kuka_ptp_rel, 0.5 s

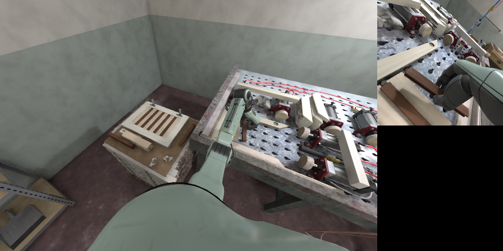R joints 42 47 68 -32 -105 68, 527 -527 870, 5 9 -99, -51 -85 -11, 18, tips 19 37 149, 30 74 150, 8 74 150, -13 51 67. Torso joints 544. Base. Head -15 50. Camera 105 -20 1520, 62 -17 -77, -26 -97 0

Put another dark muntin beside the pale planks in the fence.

PTP_REL {A1 1.41, A2 3.98, A3 -9.73, A4 -0.36, A5 0.59, A6 10.12}
GRIP(3.1)
